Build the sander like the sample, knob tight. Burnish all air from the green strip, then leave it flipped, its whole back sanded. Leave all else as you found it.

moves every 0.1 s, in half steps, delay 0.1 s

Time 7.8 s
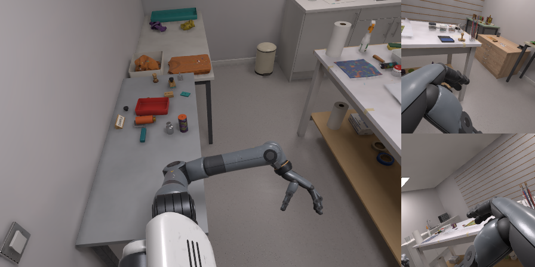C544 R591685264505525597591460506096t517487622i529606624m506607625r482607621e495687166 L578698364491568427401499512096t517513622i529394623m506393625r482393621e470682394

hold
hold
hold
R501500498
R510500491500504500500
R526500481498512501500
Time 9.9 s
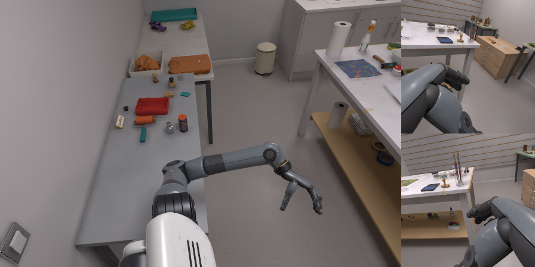C544 R615706215507571570600498492096t517487622i529606623m506607625r482607621e499683164 L578698364491567426401500513096t517513622i529394623m506393625r482393621e470681394

R449488509501460512500e505492497
R449480511504458507500e505494497
R452474513505460503500
R458474513506466498500
R465476509507472496500
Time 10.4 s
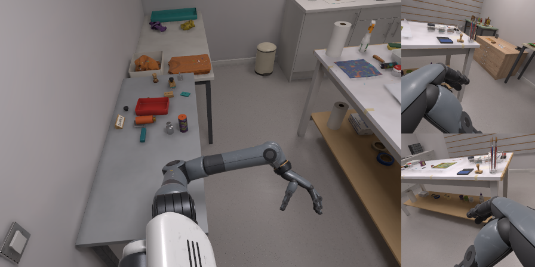C544 R601701218478569569596502527096t517487622i529606623m506607625r482607621e500682163 L578698364491567426401500513096t517513622i529394623m506393625r482393621e470681394

R473480507505478497500
R485488504504486499500
R494496502
hold
R500500500
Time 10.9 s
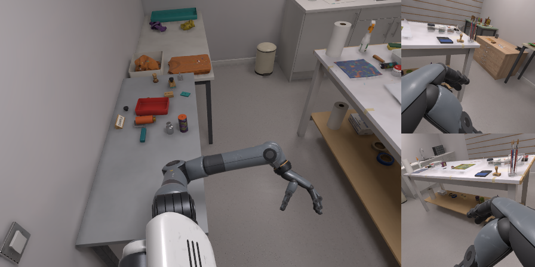C544 R596698219472567569592500538096t517487622i529606623m506607625r482607621e500682164 L578698364491567426401500513096t517513622i529394623m506393625r482393621e470681394

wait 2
B503500502
B509500509
B517500518
B526501528
R507502504 L505504505 B534501536
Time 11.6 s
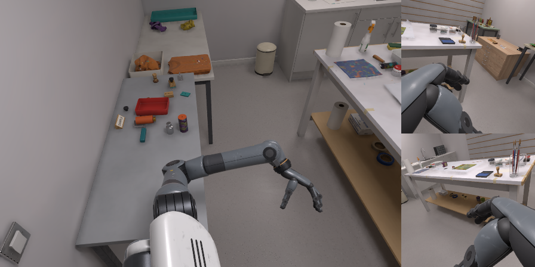C544 R600697222471567568592500540096t517487622i529606623m506607625r482607621e506682165 L578697367492567426401500511096t517513622i529394623m506393625r482393621e471681395

B541502543
L501502504 B548502548
R501500502500498500500 B553503554
B559503559
R503502503 B563504563
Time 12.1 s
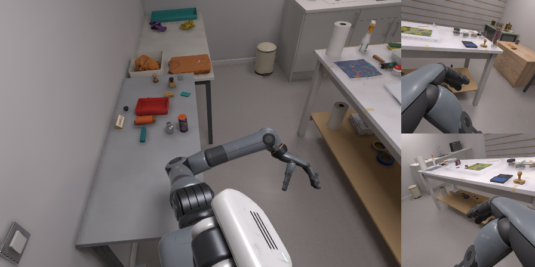C544 R631697250459567562583500555096t517487622i529606623m506607625r482607621e547682178 L584697389505567426400500494096t517513622i529394623m506393625r482393621e474681398

B567504566
R502500506 L501502504 B569505569
B570505571
B570505571
B570505569
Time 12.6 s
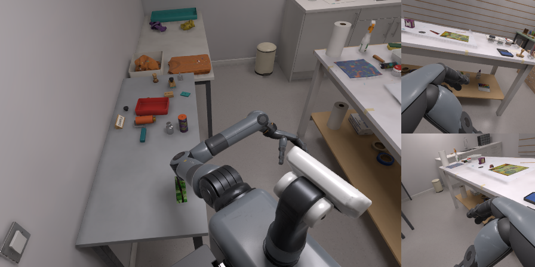C544 R667698303444567549566500575096t517487622i529606623m506607625r482607621e605682211 L587698425523567430405500468096t517513622i529394623m506393625r482393621e477681405

B570505568
B567504566
B563504563
B559504559
B554503555
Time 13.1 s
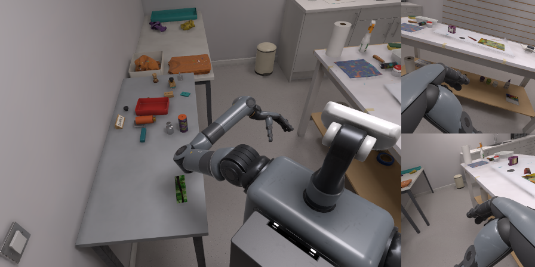C544 R690698363433567533545500589096t517487622i529606623m506607625r482607621e652682258 L581698460540567438416500445096t517513622i529394623m506393625r482393621e479681413

R497498497 B547503546
B541502540
L499498496 B534502533
B527501525
B518501517
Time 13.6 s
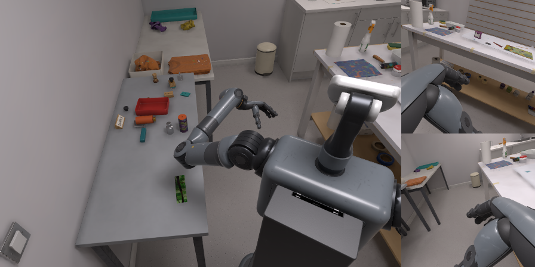C544 R695698406429567521528500596096t517487622i529606623m506607625r482607621e677682296 L570698483551567446427500431096t517513622i529394623m506393625r482393621e479681418

R498498494 L501496496 B510501509
B504501505
B504501505
R499498496 B509501509
B516501513
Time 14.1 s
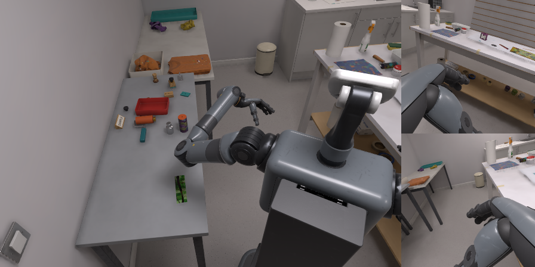C544 R695697415428567519525500597096t517487622i529606623m506607625r482607621e682682306 L568697487553567448430500429096t517513622i529394623m506393625r482393621e480681420

B523501515
B528501516
B533501517
B538501520
R500500500 B544501524
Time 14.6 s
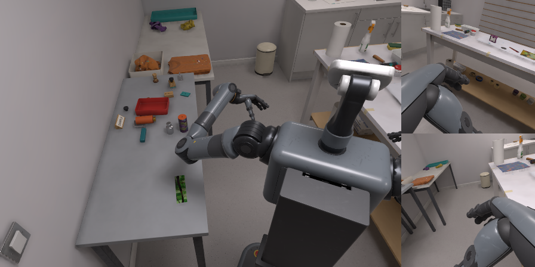C544 R696698434427567514518500598096t517487622i529606623m506607625r482607621e690682324 L565698498556567452435500424096t517513622i529394623m506393625r482393621e481681425

L499502504 B548502528
R500502506 B552502531
B556502534
B559502535
L499500498 B563502539
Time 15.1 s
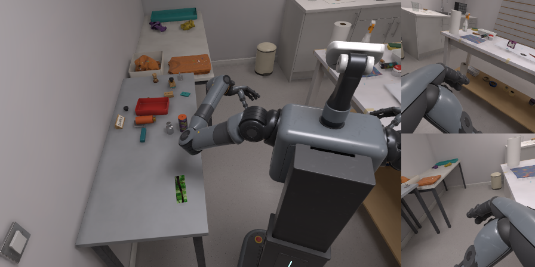C544 R696698478426567504505500600096t517487622i529606623m506607625r482607621e706682372 L557698523562567460446500416096t517513622i529394623m506393625r482393621e484681440

B566502541
B568502543
B570503546
R499500502 B572503547
B574503548
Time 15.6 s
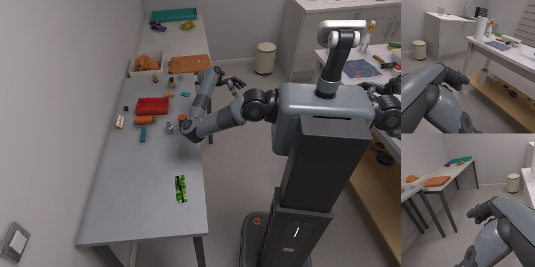C544 R689698524426567492490500599096t517487622i529606623m506607625r482607621e714682416 L545698548568567470459500409096t517513622i529394623m506393625r482393621e485681454

B574503547
B574503549
B574503549
B573503548
B572503548
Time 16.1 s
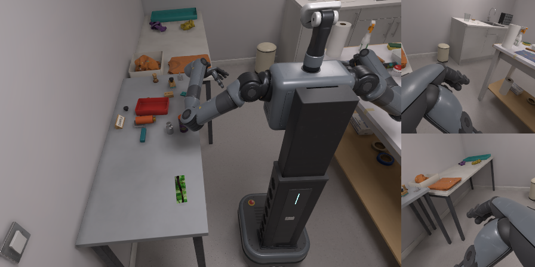C544 R670698580429567479472500596096t517487622i529606623m506607625r482607621e715682478 L524698576572567483477500403096t517513622i529394623m506393625r482393621e483681472

B570503547
B568503546
B566503543
B563503541
B560502539
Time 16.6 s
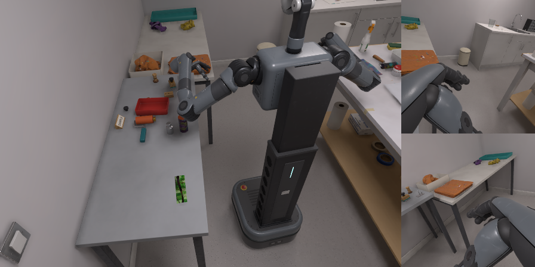C544 R643698628433567466455500589096t517487622i529606623m506607625r482607621e706682536 L500698599574567496494500400096t517513622i529394623m506393625r482393621e478681489

B556502536
B552502533
B548502532
B543502527
B538501523
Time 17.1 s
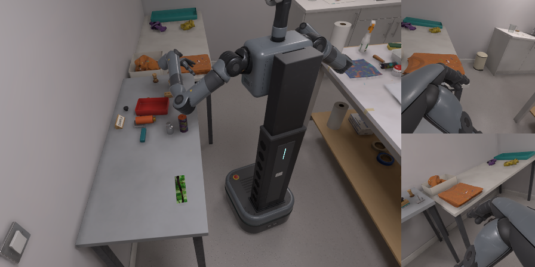C544 R616698662439567457443500582096t517487622i529606623m506607625r482607621e691682580 L479698613574567506508500400096t517513622i529394623m506393625r482393621e472681501

B533501519
B527501516
R503498497 L502498499 B521501512
B516500508
B511500505
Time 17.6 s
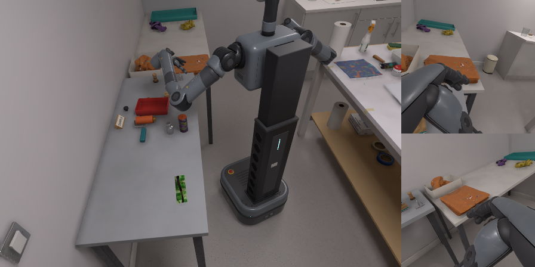C544 R599698680442567453437500577096t517487622i529606623m506607625r482607621e680682603 L465698620573567512516500401096t517513622i529394623m506393625r482393621e468681508

hold
B503500507
B506500517
B511501532
B516501543
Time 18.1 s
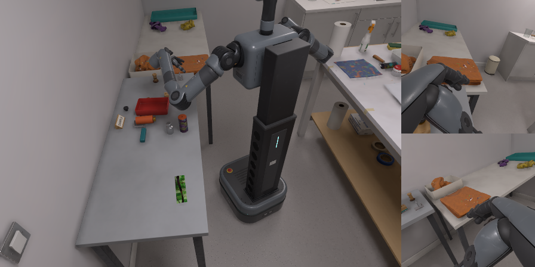C544 R595697683443567452435500576096t517487622i529606623m506607625r482607621e677682609 L463697620573567514518500402096t517513622i529394623m506393625r482393621e467681509

R493502504 L494504502 B521501552
B526502558
B528502565
R498500499 B530502569
L498502499 B531502571
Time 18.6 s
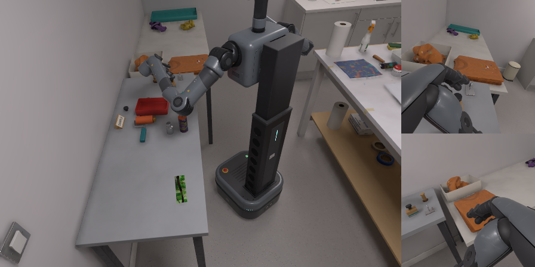C544 R558698693455567441420500560096t517487622i529606623m506607625r482607621e654682638 L442697604568567529539500408096t517513622i529394623m506393625r482393621e471681496

B531502573
B530502574
B529502570
L501498498 B527502565
B523502556
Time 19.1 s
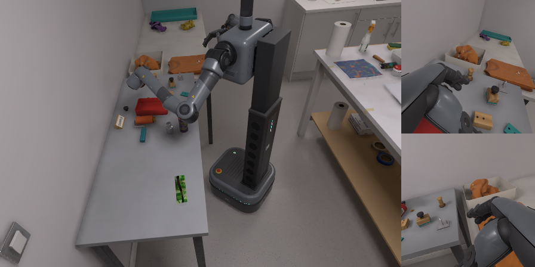C544 R508698695473567431407500536096t517487622i529606623m506607625r482607621e616682669 L421698578558567546562500422096t517513622i529394623m506393625r482393621e478681482

B519501546
B514501534
R504498501 L504498501 B509501523
B504501512
R507498502 L503498503
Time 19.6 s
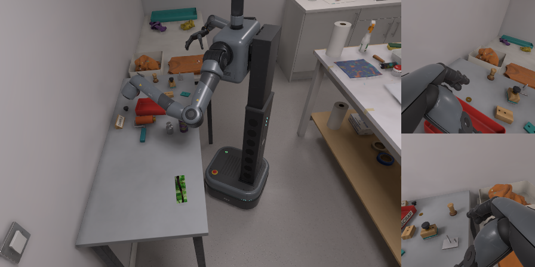C544 R480698690484567427402500521096t517487622i529606623m506607625r482607621e591682681 L413698561550567555574500433096t517513622i529394623m506393625r482393621e484681475

hold
hold
hold
hold
hold
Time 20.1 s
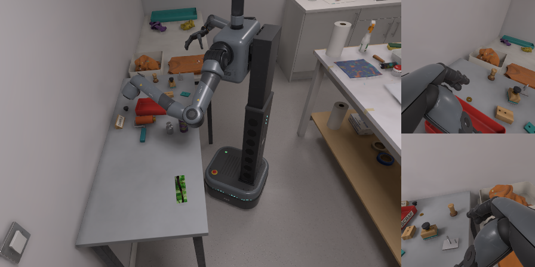C544 R480698691484567427402500521096t517487622i529606623m506607625r482607621e591682681 L413698561550567555574500433096t517513622i529394623m506393625r482393621e484681475

hold
hold
hold
B500500500
Rm500496500
Rm500476498r501485501
